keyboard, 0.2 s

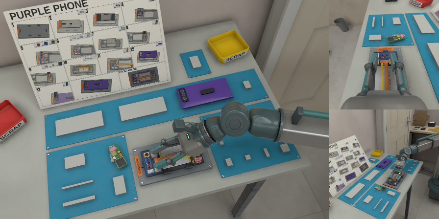R -45 770 330, -84 50 -21, -25 0 97, 32. Base. Camera 813, -3 85 53, 100 4 0

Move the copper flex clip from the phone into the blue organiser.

> f5
